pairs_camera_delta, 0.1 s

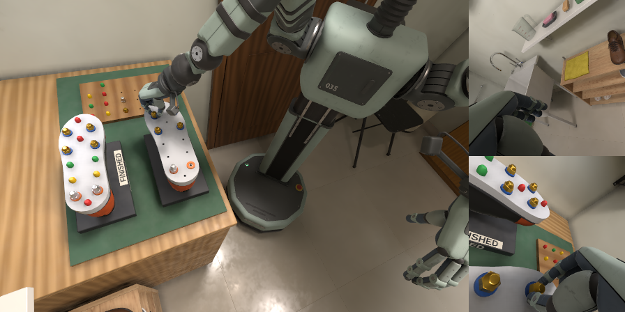R -232 -126 684, -15 52 84, -95 -30 2, 4, tips 15 28 104, 13 52 106, 6 38 53, -9 36 47. L 292 147 386, -15 52 84, 38 -76 53, 81, tips 13 10 103, 18 -89 104, 3 -89 105, -11 -90 102. Base. Camera 737, 15 -52 -84

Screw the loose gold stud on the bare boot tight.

R: position x=+1 y=+2 z=-1 rotation rx=-4.1 ry=+14.0 rz=+22.9 grip=-4 thumb thumb_x=+1 thumb_y=+10 thumb_z=-3 index index_x=+1 index_y=-13 index_z=-4 middle middle_x=+0 middle_y=+0 middle_z=+0 ring ring_x=+0 ring_y=+0 ring_z=+0 | L: position x=+0 y=+0 z=+0 rotation rx=+0.0 ry=+0.0 rz=+0.0 | base forward=+0 left=+0 turn_left=+0.0
